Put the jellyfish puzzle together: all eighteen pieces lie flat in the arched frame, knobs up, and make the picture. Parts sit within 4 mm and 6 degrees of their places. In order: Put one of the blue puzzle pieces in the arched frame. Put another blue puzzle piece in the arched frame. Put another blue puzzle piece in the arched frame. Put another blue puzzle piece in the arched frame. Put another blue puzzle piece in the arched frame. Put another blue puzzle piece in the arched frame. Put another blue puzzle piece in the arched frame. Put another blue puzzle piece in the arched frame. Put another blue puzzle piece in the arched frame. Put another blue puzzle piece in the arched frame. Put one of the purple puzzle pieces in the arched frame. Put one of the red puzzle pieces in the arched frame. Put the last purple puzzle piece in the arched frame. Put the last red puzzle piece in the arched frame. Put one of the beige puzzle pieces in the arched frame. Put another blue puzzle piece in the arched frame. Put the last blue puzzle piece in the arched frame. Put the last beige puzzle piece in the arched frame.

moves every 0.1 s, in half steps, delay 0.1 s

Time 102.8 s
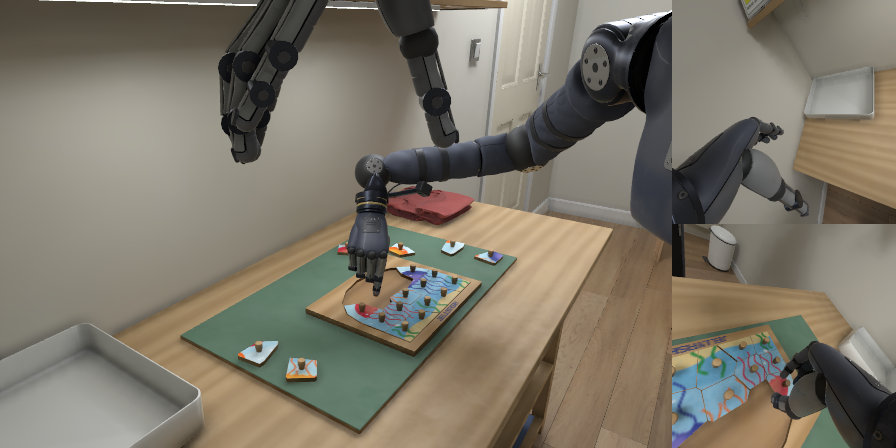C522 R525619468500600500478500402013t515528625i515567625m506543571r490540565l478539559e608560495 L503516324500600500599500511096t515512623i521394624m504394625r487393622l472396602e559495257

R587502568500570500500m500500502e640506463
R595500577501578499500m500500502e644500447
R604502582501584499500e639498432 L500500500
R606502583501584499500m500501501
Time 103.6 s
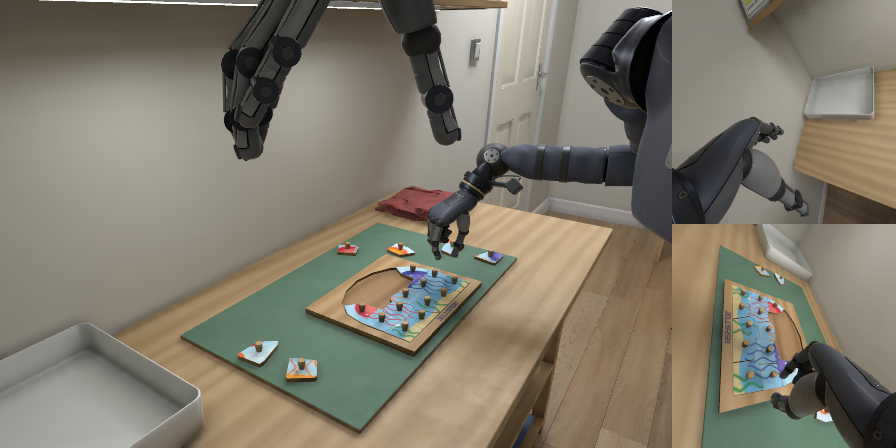C522 R567618502500600500401500485013t515528625i515567625m506544574r490540566l479539559e656565462 L503516324500600500599500511096t515512623i521394624m504394625r487393622l472396602e559494257

R597504572501578499500e522522420
R586504566500570497500
R570510554499558499500
R551522539500544500500
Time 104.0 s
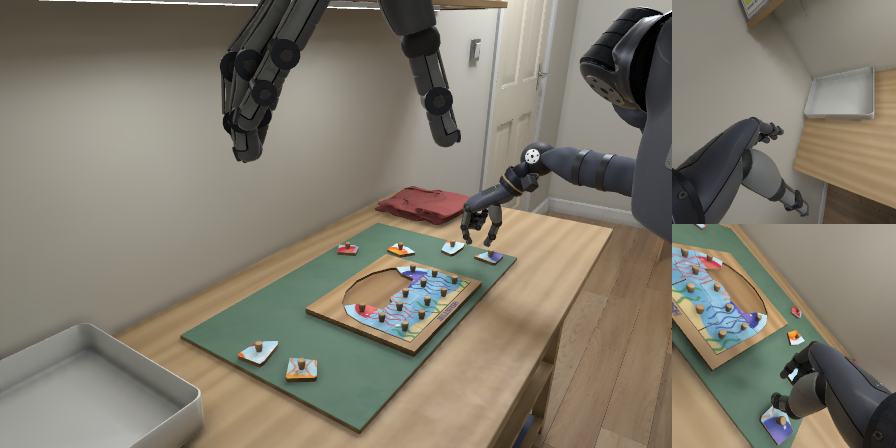C522 R587618518500600500409500540013t515528625i515567625m506544574r490540566l479539559e660567449 L503516324500600500599500511096t515512623i521394624m504394625r487393622l472396602e559494257

R532526524500528500500
R516524512500516500500
R506516505501508499500
R501510501
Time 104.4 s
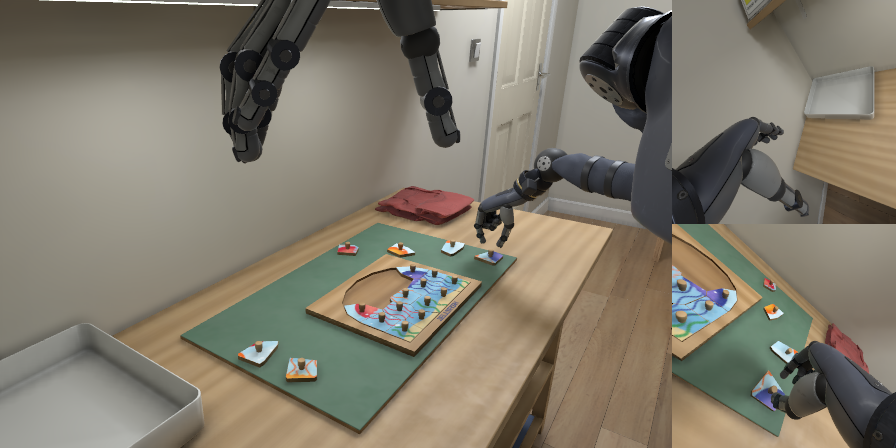C522 R594623523500600500418500557013t515528625i515567625m506544574r490540566l479539559e659570446 L503516324500600500599500511096t515512623i521394624m504394625r487393622l472396602e559494257

R500506500
hold
hold
hold
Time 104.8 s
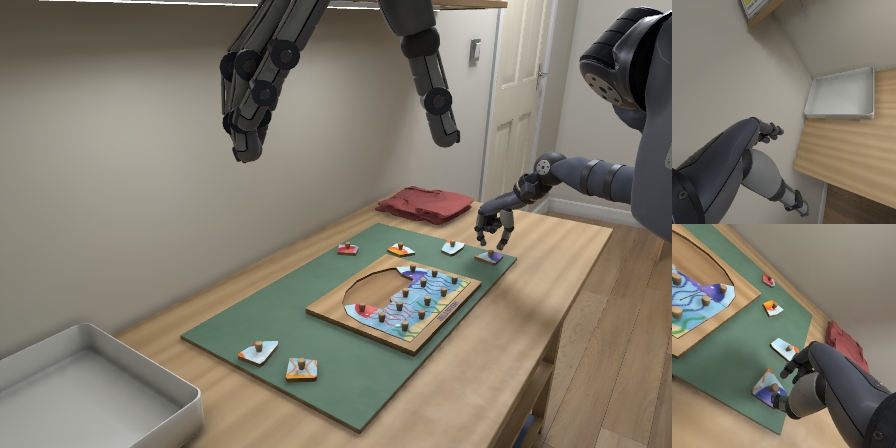C522 R594624523500600500418500558013t515528625i515567625m506544574r490540566l479539559e659570445 L503516324500600500599500511096t515512623i521394624m504394625r487393622l472396602e559494257

R500512497i500499500
R500524497t500502500
R500522500t500501500i500498500
R500516500t500505500i500495500
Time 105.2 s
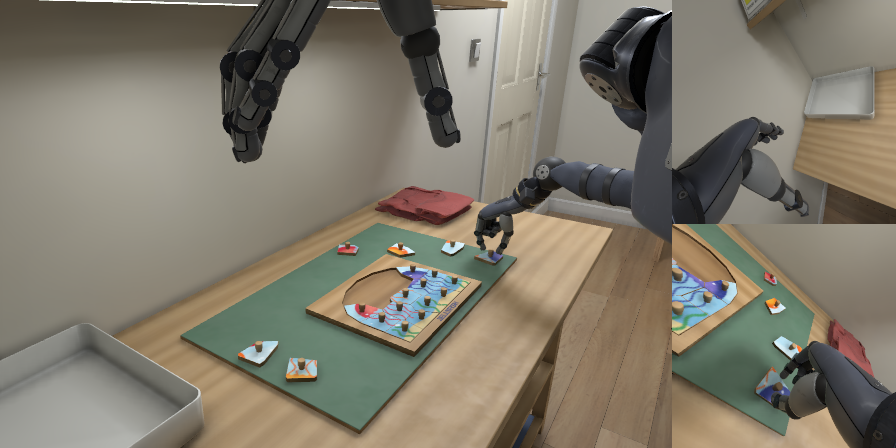C522 R594628523500600500418500558011t515529625i515566626m506544574r490540566l479539559e658571445 L503516324500600500599500511096t515512623i521394624m504394625r487393622l472396602e559494257

R500508500t500505500i500494500
R500504500t500506500i501494500
Rt500505500i501494500
Rt500505500i501494500
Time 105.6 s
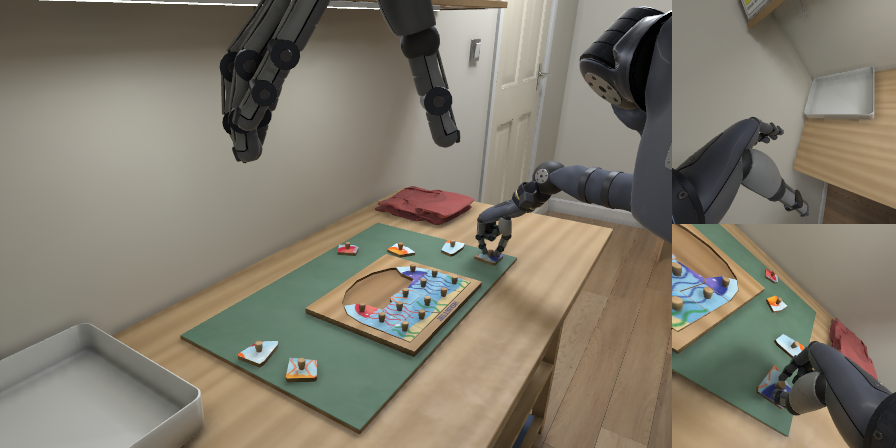C522 R594629523500600500418500558003t515534625i516560626m506544574r490540566l479539559e658572445 L503516324500600500599500511096t515512623i521394624m504394625r487393622l472396602e559494257

Rt500503499i500497499
Rt501506498i501494498m500500498r500501498l500500499
R501500499m500500497r500500497l501500497
R501488499t501508498i501492498m500500497
R499474499m500500497r500500497
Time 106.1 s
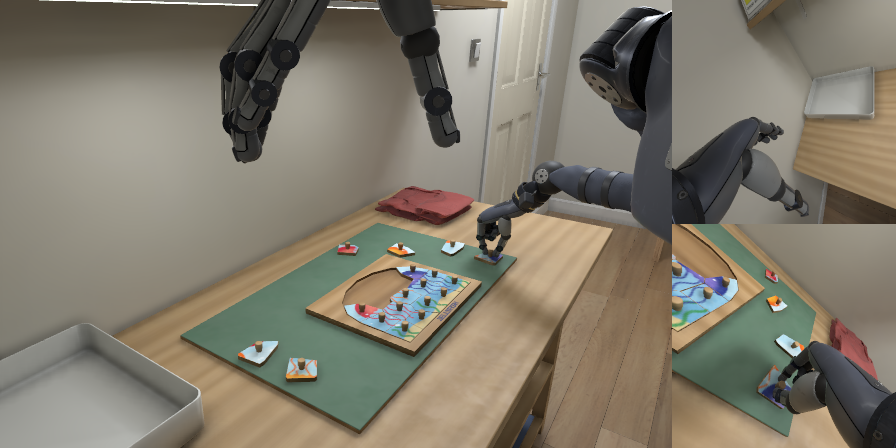C522 R594629522500600500418500558002t515535625i516559626m506544572r490540563l479539557e658571445 L503516324500600500599500511096t515512623i521394624m504394625r487393622l472396602e559494257

R488466495500498500500m500500497r500500497l500500498
R475464488
R454466477500496500500m500500497r500501498l500501498
R433472463500492500500
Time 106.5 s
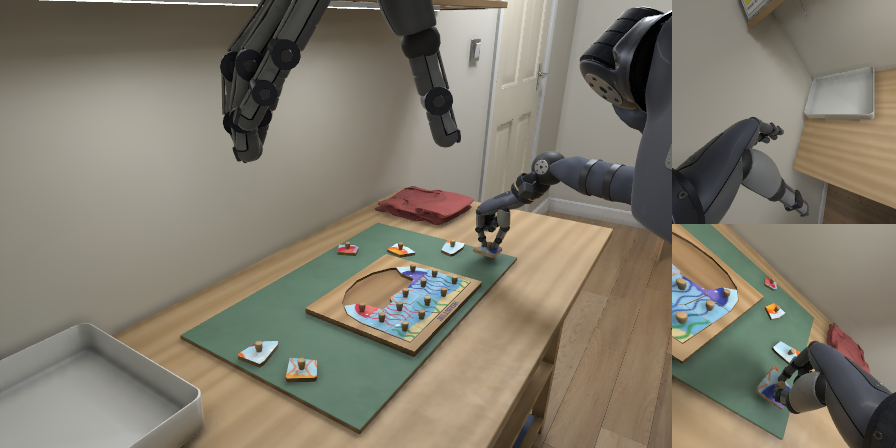C522 R590621521500600500418500557001t515535625i516558626m506544569r490540560l479539555e658570446 L503516324500600500599500511096t515512623i521394624m504394625r487393622l472396602e559494257

R413478453499490501500e471526508
R400484446499490501500
R393492442500490500500
R394498444500490500500e456524527
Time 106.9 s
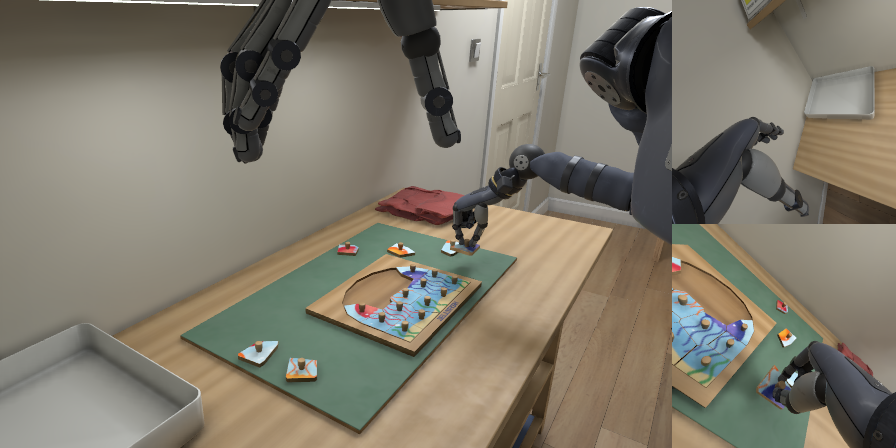C522 R570617510500600500414500551002t515535625i516558626m507544567r491541560l479540554e650577448 L503516324500600500599500511096t515512623i521394624m504394625r487393622l472396602e559495257

R396500442500488500500e458516537
R398502442500488500500e446522532
R406506449499490501500
R419514455499492501500
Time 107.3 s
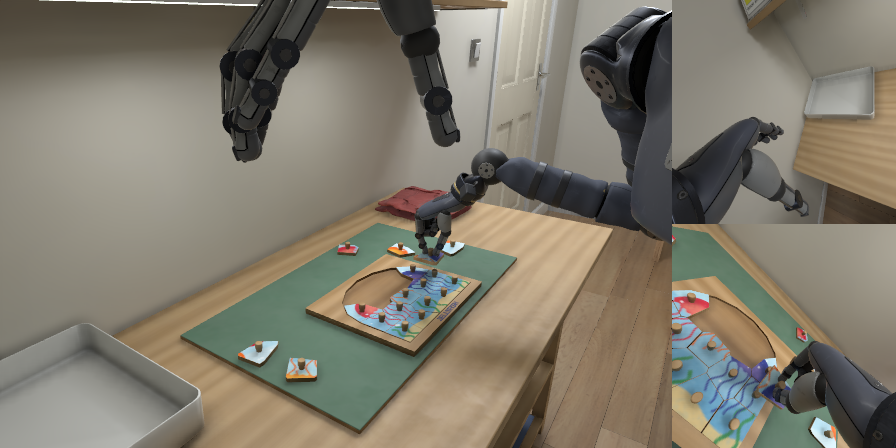C522 R548618497500600500410500543001t515535625i516558626m507544567r491541560l479540554e639582454 L503516324500600500599500511096t515512623i521394624m504394625r487393622l472396602e559495257

R439520466500494500500
R457522476500496500500
R475520486
R488516492
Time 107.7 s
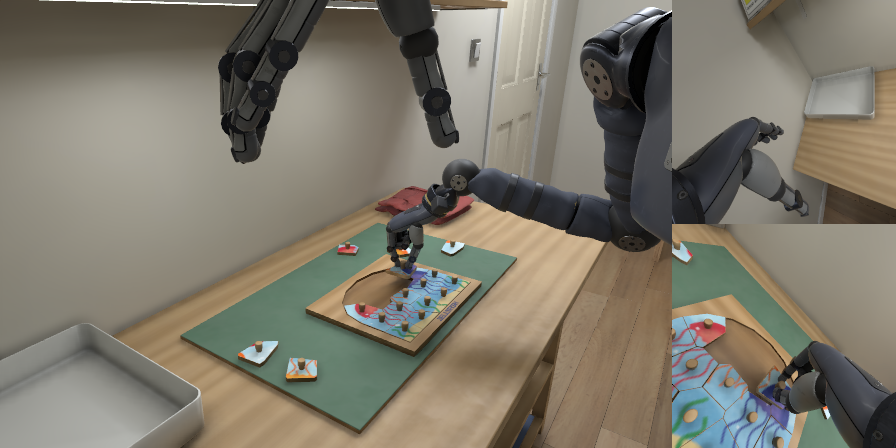C522 R535622491500600500408500540001t515535625i516558626m507544567r491541560l479540554e631586454 L503516324500600500599500511096t515512623i521394624m504394625r487393622l472396602e559495257

R496512496
hold
R500502500
hold
